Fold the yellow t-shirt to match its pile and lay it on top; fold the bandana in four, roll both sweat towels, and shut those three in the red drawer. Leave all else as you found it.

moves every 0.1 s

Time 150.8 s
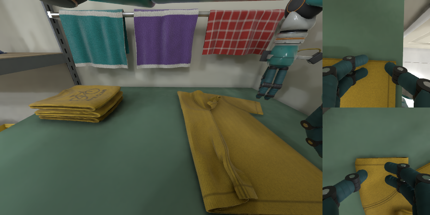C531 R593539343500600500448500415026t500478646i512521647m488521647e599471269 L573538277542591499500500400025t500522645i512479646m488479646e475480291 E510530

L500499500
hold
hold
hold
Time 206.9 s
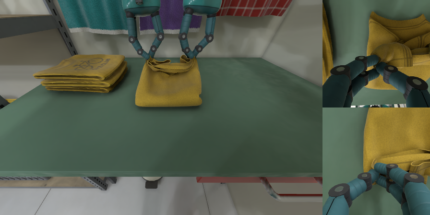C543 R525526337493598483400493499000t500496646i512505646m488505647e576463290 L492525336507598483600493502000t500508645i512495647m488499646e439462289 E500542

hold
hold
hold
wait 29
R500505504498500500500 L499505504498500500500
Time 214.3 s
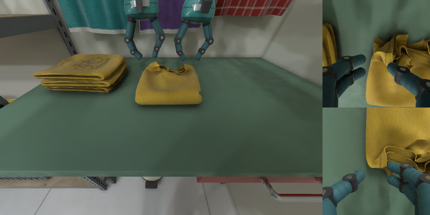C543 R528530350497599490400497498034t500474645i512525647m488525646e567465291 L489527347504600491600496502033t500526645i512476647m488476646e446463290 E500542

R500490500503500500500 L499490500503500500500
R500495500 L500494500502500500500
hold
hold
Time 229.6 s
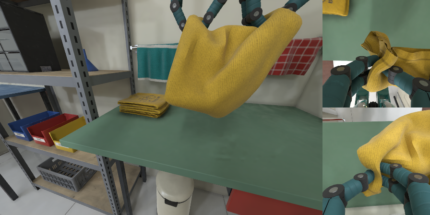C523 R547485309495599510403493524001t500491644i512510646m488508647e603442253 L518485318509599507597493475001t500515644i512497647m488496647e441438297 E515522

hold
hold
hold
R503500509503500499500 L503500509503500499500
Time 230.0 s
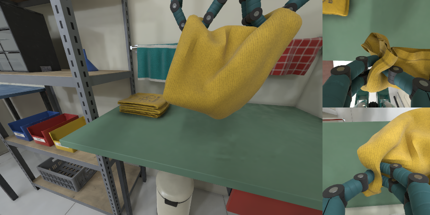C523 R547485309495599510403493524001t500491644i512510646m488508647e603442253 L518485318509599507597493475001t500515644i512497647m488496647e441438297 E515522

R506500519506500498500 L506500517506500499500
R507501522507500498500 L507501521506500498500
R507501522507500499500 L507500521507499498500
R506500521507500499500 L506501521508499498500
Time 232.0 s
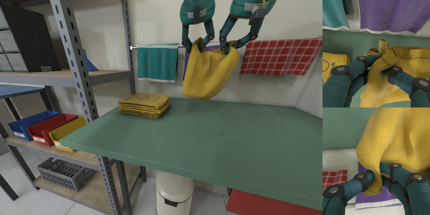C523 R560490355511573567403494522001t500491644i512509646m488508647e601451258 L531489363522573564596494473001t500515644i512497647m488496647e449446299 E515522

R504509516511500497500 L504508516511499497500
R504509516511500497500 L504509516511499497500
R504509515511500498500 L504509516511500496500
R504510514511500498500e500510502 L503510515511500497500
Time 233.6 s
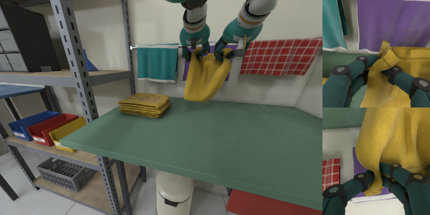C523 R563496366515553584402494521000t500491644i512509646m488508647e601459260 L534495374526553581596494473001t500514644i512497647m488496647e450453301 E515522

E471505
E448510
E440512
E453510
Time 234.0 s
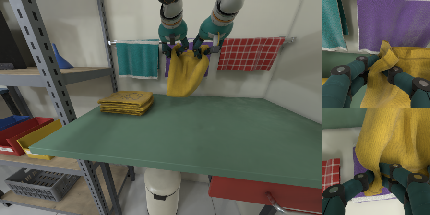C524 R538495374500553585400494504000t500491644i512509646m488508647e594458276 L509495377512553584599494489001t500514644i512497647m488496647e438453291 E505524

hold
hold
hold
hold
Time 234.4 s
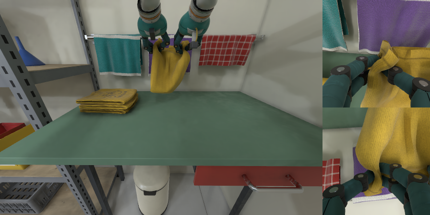C526 R525495377493553585400494495000t500491644i512509646m488508647e590457284 L495494377505553585600494498001t500514644i512497647m488496647e433452285 E500525

hold
hold
hold
hold
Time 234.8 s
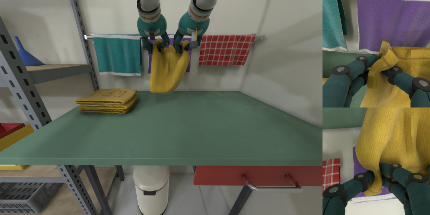C526 R525495377492553585400494495000t500491644i512509646m488508647e589457284 L495494377504553585600494499001t500514644i512497647m488496647e433452285 E500525

hold
hold
hold
hold
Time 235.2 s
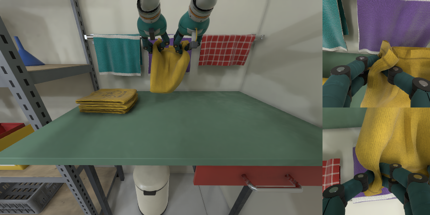C526 R525495377492553585400494495000t500491644i512509646m488508647e589457284 L495494377504553585600494499001t500514644i512497647m488496647e433452285 E500525

R500508503501500500500 L500508503501500500500
R500516505503500500500 L500516505503500500500
R500521505503501500500 L500521505503500500500
R500519504504501500500 L500519504504500500500
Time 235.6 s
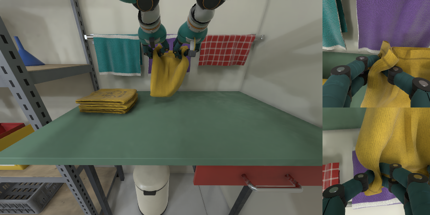C526 R525500378493550586400495495000t500491644i512509646m488508647e589461285 L495500379504550586600494498001t500514644i512497647m488496647e433456286 E500525

R500519502504500500500 L500519502504500500500
R499520501504500501500 L500520501504500500500
R500519501504500501500 L500520500504500500500
R500520499504500500500 L500520499504500500500e502511502
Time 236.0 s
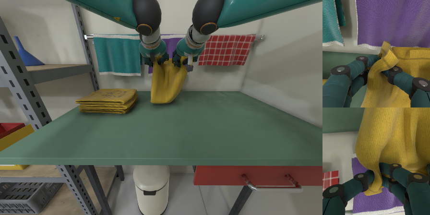C526 R525509379493545589400494495000t500491644i512509646m488508647e589469285 L495508380504545589600494498001t500514644i512497647m488496646e434463287 E500525

R500519496504500500500 L500518496504500500500
R500518492503500500500 L500517492504500500500
R501516489503500500500 L500516489503500500500
R501514487503500500500e505509497 L500515487503499500500
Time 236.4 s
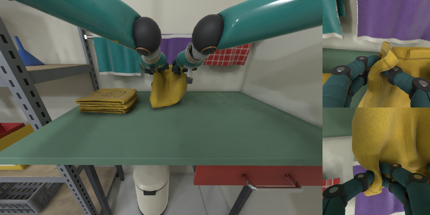C526 R525516376493540591400495494000t500491644i512509646m488508647e591475285 L495516377504540591600495498001t500514644i512497647m488496646e433467287 E500525

R501513485503500500500e505507497 L500514485
R500512484503500500500 L500513484502500500500
R501514484502501500500 L499512484503500500500e496505500
R500512484502500500500 L500512484503500500500e504492501
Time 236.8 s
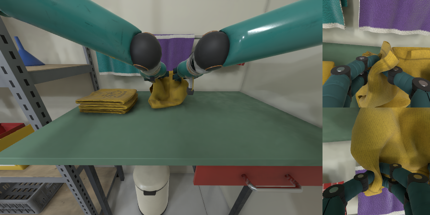C526 R525522370493537593400495495000t500491644i512509646m488508647e593479283 L495522370504537593600495498000t500514644i512497647m488496646e431471287 E500525

R501511484502500500500 L501511484502500500500e513480501
R501510484503500500500 L502510484502500500500e518477501
R500512484 L501511484502500500500e517481500
R500512484501500500500 L500512483e515486500
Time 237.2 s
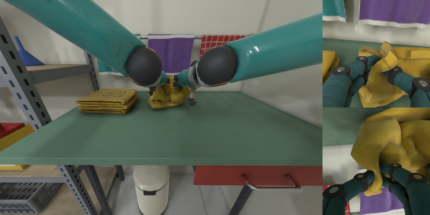C526 R525527362493534594400495494000t500491644i512509646m488508647e595483282 L495527363504534594600495498000t500514644i512497647m488496646e438462287 E500525

R500509484 L500509483e514488499
R501510483501500500500 L500510483501500500500e514491499
R501510482 L500509483e513493499
R501510482501501501500 L500509482e512495500
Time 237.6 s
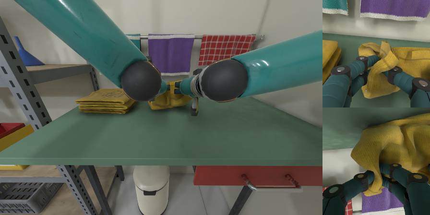C526 R526532355493533594400495494000t500491644i512509646m488508647e597487280 L495531355504532595600495497000t500514644i512497647m488496646e444458287 E500525

R500508483 L500508482e511497500
R500508482501500500500 L500509482501500500500e511499500
R500506482 L500507481e511499499
R501507483 L500507482e510500499
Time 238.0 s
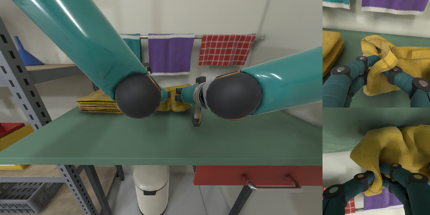C526 R526535347493531595400495494000t500491644i512509646m488508647e598490279 L495534347504531595600495497000t500514644i512497647m488496646e448457287 E500525

R501504490 L501503490
R500502497 L500502497
hold
L500500500
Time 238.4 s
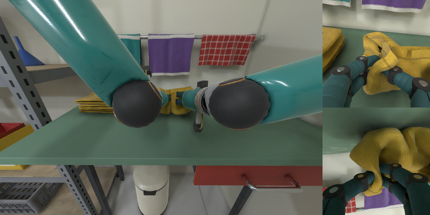C526 R526536344493531595400495494000t500491644i512509646m488508647e599491278 L495536345504531595600495498000t500514644i512497647m488496646e450457287 E500525

hold
hold
hold
L500499500
hold
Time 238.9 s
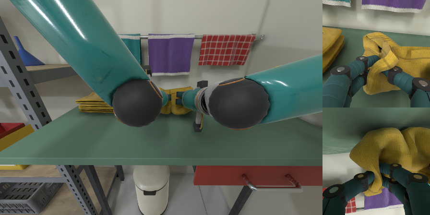C526 R526536344493531595400495494000t500491644i512509646m488508647e599491278 L495535345504531595600495498000t500514644i512497647m488496646e449457287 E500525

hold
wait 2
B496500500
B484500500
R500499498501500500500 B468500500
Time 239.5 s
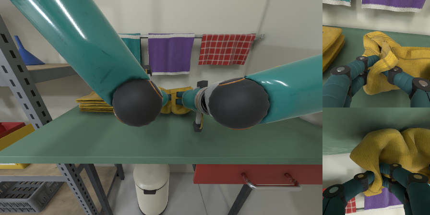C526 R526536344493532595400495494000t500491644i512509646m488508647e599491277 L495536345504532595600495498000t500514644i512497647m488496646e449457285 E500525

L500497495501500500500 B455500500
B450500500
B454500500
L500502502 B466500500
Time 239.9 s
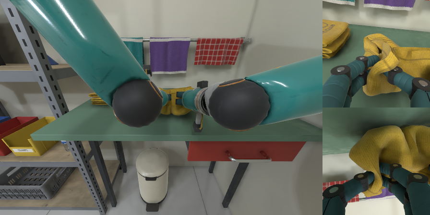C525 R526536344493530595400495494000t500491644i512509646m488508647e599491279 L495535345504530595600495498000t500514644i512497647m488496646e450457288 E500525

B482500500
hold
hold
hold
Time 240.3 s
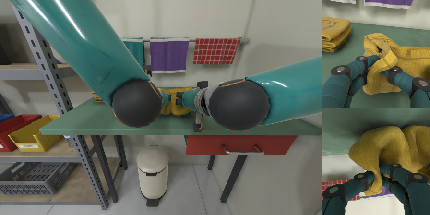C526 R526536344493531595400495494000t500491644i512509646m488508647e599491278 L495535345504531595600495498000t500514644i512497647m488496646e450457286 E500525

hold
hold
hold
hold
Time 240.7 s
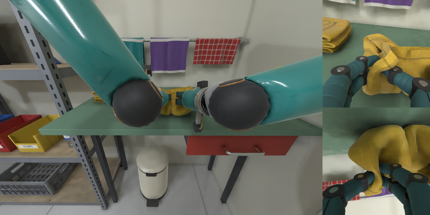C526 R526536344493530595400495494000t500491644i512509646m488508647e599491279 L495535345504531595600495498000t500514644i512497647m488496646e450457287 E500525

hold
hold
hold
R500503499497500500500 L500504499498500500500
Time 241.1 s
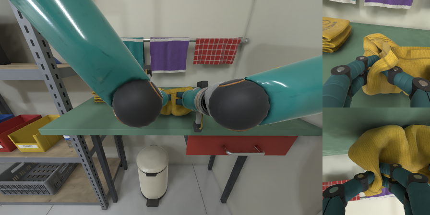C526 R526536344493530595400495494000t500491644i512509646m488508647e599491278 L495535345504531595600495498000t500514644i512497647m488496646e450457287 E500525

R501506499495500500500 L499509499496500500500
R501507499494500500500 L499511499496500500500
R501508499494500500500 L499510498495500500500
R501507499494500500500 L499510498495500500500
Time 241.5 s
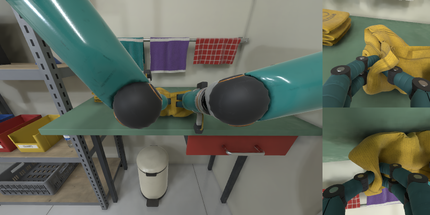C526 R526539344493538592400494495000t500491644i512509646m488508647e599491278 L495539344504537593600495498000t500514644i512497647m488496646e449458287 E500525

R501507498494500500500 L499509498496500500500
R500504499 L499507499497500500500
hold
hold
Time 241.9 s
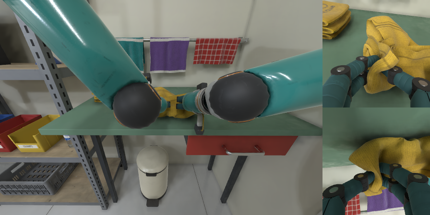C526 R526541343493543590400494495000t500491644i512509646m488508647e599490278 L495542343504541591600494498000t500514644i512497647m488496646e448459287 E500525

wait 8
Rt500518490i500486493m500485492 Lt500482492i500515492m500515492
Rt500505496i500498497m500497496 Lt500493497i500501497m500501497
Rt500486501i500514500m500514500 Lt500510501i500484500m500483500
Rt500477502i500521501m500519501 Lt500518501i500477500m500474500
Rt500475502i500521501m500523501 Lt500520501i500478500m500475500
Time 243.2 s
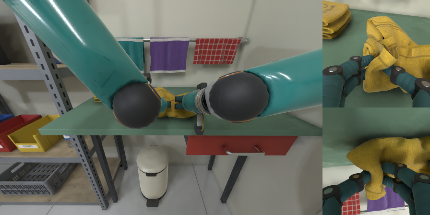C526 R526541343493543590400494495022t500480645i512520646m488518646e599490278 L494542343504541591600494498021t500522645i512485646m488483646e448459287 E500525

Rt500487500i500511500m500513500 Lt500511500i500483500m500485500
Rt500496500i500504500 Lt500504500i500491500m500494500
Ri500502500m500501500 Li500496500
hold
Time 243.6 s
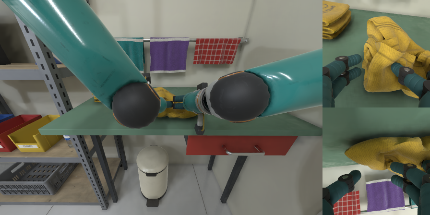C526 R527541343493543590400494495046t500467645i512530646m488531647e600490278 L494542344504541591600494498046t500532645i512469646m488469646e448459287 E500525

Ri500503500
hold
Lt500501501
R499500500499500500500i500503501
hold
R499500500500500500500
Ri500501500
